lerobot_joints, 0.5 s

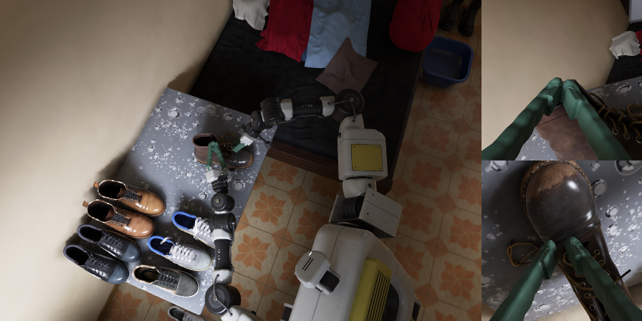R joints 153 68 -109 103 -64 6 -53, 667 -450 83, 40 21 -89, -4 98 22, 12. L joints 110 -16 -84 57 9 -12 -159, 738 -380 188, 53 -84 4, -58 -40 -71, 0. Torso joints 209. Camera 352 135 1540, 17 -34 -93, -93 -38 -4
{"right_j1.pos": 153.2, "right_j2.pos": 68.4, "right_j3.pos": -109.0, "right_j4.pos": 102.8, "right_j5.pos": -63.8, "right_j6.pos": 5.7, "right_j7.pos": -53.1, "right_grip.pos": 9, "left_j1.pos": 109.6, "left_j2.pos": -15.7, "left_j3.pos": -84.2, "left_j4.pos": 57.2, "left_j5.pos": 9.1, "left_j6.pos": -12.0, "left_j7.pos": -159.0, "left_grip.pos": 0, "t1.pos": 209.0}

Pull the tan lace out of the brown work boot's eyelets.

{"right_j1.pos": 150.2, "right_j2.pos": 73.0, "right_j3.pos": -102.4, "right_j4.pos": 107.8, "right_j5.pos": -64.3, "right_j6.pos": 1.5, "right_j7.pos": -58.7, "right_grip.pos": 9, "left_j1.pos": 109.4, "left_j2.pos": -15.9, "left_j3.pos": -84.5, "left_j4.pos": 56.7, "left_j5.pos": 8.5, "left_j6.pos": -11.9, "left_j7.pos": -158.9, "left_grip.pos": 0, "t1.pos": 208.2}
